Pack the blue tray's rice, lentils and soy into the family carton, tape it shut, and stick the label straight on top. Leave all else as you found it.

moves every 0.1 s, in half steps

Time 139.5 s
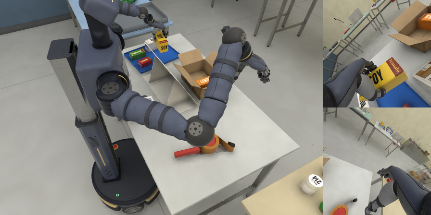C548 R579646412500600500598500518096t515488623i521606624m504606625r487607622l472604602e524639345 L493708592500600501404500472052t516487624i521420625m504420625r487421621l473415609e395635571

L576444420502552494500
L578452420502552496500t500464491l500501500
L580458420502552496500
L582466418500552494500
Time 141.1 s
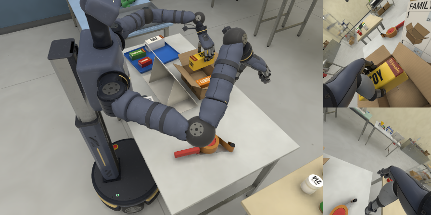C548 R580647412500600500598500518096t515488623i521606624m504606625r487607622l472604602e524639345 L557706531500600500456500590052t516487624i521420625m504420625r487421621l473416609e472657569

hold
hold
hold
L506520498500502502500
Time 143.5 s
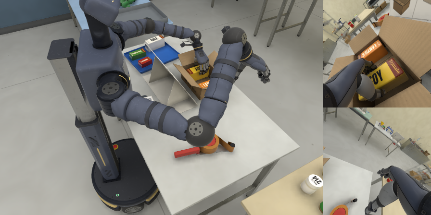C548 R580646412500600500598500518096t515488623i521606624m504606625r487607622l472604602e524639345 L555740541497600500458499591052t515488624i521421625m504420625r488420622l473418609e473671565

Lt503464490i500520496r500506499l500501500
hold
hold
L500500498t500481497i499510499m500506499r500503500
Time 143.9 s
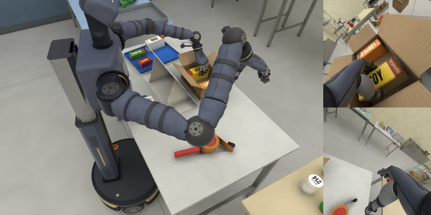C548 R579646412500600500598500518096t515488623i521606624m504606625r487607622l472604602e524639345 L555741541497600500458499591052t516488624i521421625m504421625r488421622l473419609e473671565

Lt499500500i499500500m500500501r500499500l500499500
Lt499501500i500498500m500498500r500498500l500498500
Lt499502500i500497500m500497500r500497500l500497500
Lt500502500i500496500m500496500r500496500l500496500
Lt500506500i500494500m500494500r500494500l500494500
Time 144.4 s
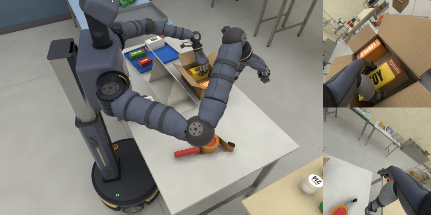C548 R579646412500600500598500518096t515488623i521606624m504606625r487607622l472604602e524639345 L554741541497600500458499591059t515491624i521417626m504417626r487418622l473415609e474671565

Lt500504500i500497500m500497500r500496500l500497500
Lt500501500l500499500
L500484500t500498500
L500456500
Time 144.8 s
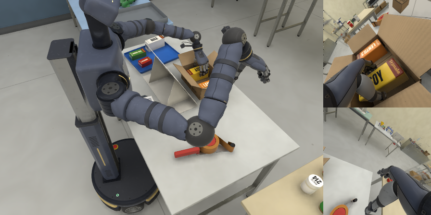C548 R579646412500600500598500518096t515488623i521606624m504606625r487607622l472604602e524639345 L555740541497600500458499591065t515494624i521414626m504414626r487414622l473412609e473671565

L498428502t500498500e490462518
L498406502500498502500
L496402510500484504500
L494414524500466508500
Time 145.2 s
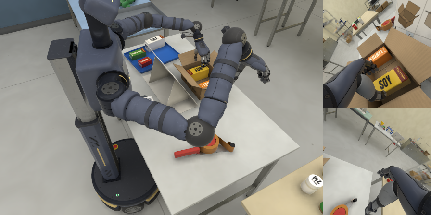C548 R579646412500600500598500518096t515488623i521606624m504606625r487607622l472604602e524639345 L554721542496600500454498589063t515493624i521414626m504414626r487414622l472412609e470662569

L491426540500450512500
L483432554500436516500
L473434565500428518500
L467434573500426522500e448454523
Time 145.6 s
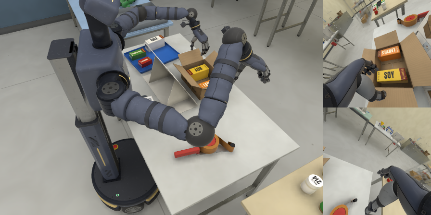C548 R579646412500600500598500518096t515488623i521606624m504606625r487607622l472604602e524639345 L550706553486599497420490559063t515492624i521414626m504414626r487414622l472412609e461654575

L460436581500424524500
L452442587502424524500
L444452591502424524500
L438458595504424524500
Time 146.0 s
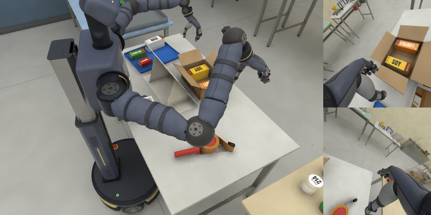C548 R579646412500600500598500518096t515488623i521606624m504606625r487607622l472604602e524639345 L539693572473595486404474506063t515492624i521414626m504414626r487414622l472412609e450646579

L434466599506426522500
L430476601508426522500
L424486602512424520500
L420496602516424518500
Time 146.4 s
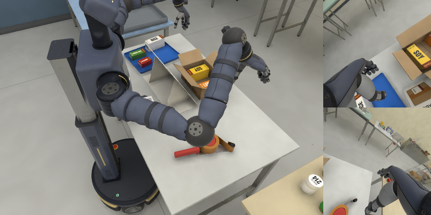C548 R579646412500600500598500518096t515488623i521606624m504606625r487607622l472604602e524639345 L524687593470592475421462452063t515492624i521414626m504414626r487414622l472412609e440644580

L418506602518426516500
L418516600520426512500
L416526594522426508500
L416536590524426506500
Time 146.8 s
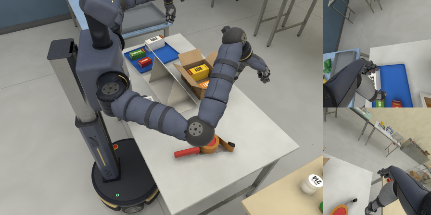C548 R579646412500600500598500518096t515488623i521606624m504606625r487607622l472604602e524639345 L506690615478594473465467413063t515492624i521414626m504414626r487414622l472412609e431645580

L418546584526426501500
L422556576530428497500
L427564566530430495500
L433568553528432493500
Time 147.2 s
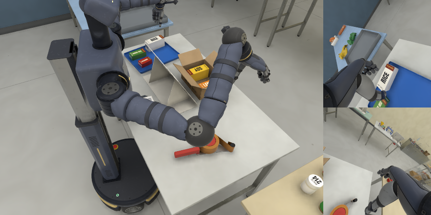C548 R579646412500600500598500518096t515488623i521606624m504606625r487607622l472604602e524639345 L489702632491598485517486402063t515492624i521414626m504414626r487414622l472412609e424646580

L445566539526438493500
L457560527522448494500
L472556517514464494500
L486556506506482498500
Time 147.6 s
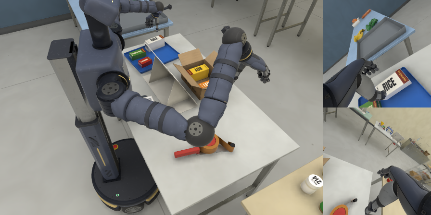C548 R579646412500600500598500518096t515488623i521606624m504606625r487607622l472604602e524639345 L479716639500600499553499415063t515492624i521414626m504414626r487414622l472412609e424647580

L496544502502494500500
hold
L500502500
L500498498
